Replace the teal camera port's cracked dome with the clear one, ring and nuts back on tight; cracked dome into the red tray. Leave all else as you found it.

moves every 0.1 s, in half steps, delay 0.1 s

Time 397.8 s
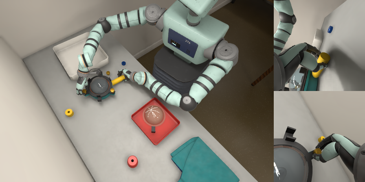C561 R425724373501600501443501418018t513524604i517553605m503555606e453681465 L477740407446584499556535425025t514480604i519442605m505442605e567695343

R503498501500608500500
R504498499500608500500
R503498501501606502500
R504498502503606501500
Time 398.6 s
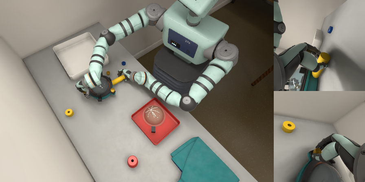C561 R424724373500600500409500541018t514524604i517554605m503555606e461679438 L477740407446584499556535425025t515480604i519442605m505442605e567695343

hold
R506498501500496500500t499511497i499491497m500494498
R506498501500486500500t500504499i499497499m500498499
R507498503500452500500t500499500i500501500m500501500
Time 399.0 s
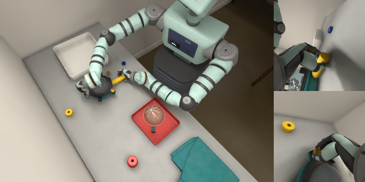C561 R424724373500600500408500540019t514523604i518553605m503554606e461679437 L477740407446584499556535425025t515480604i519442605m505442605e567695343

R507498503499416498500i500501500m500502500e468504573
R507498503499398498500t499498500i500502500m500502500
R506498501500394500500t499498500i500502500m500503500
R504496499500394500500t499494500i500506500m500506500
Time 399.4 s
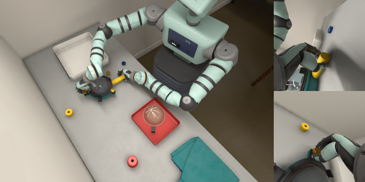C561 R425724373500600500402500479023t514521604i518557606m503556606e455680451 L477740408446584499556535425025t515480604i519442605m505442605e567695343

R504496499499394498500t499496500i499506499
R504496499497394499500
R503496501497394499500i499501499
R501496502497394499500t499500500i500499500
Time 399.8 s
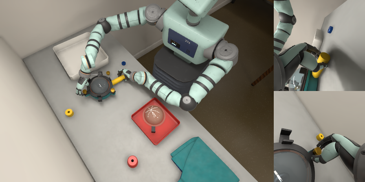C561 R426724373500600501447501415033t514517604i518563605m503562606e453681464 L477740407446584499556535425025t515480604i519442605m505442605e567695343

R501494502497394499500
R502494499499394498500
R503496498499402498500 Li497538477m499523489
R506496498496440498500
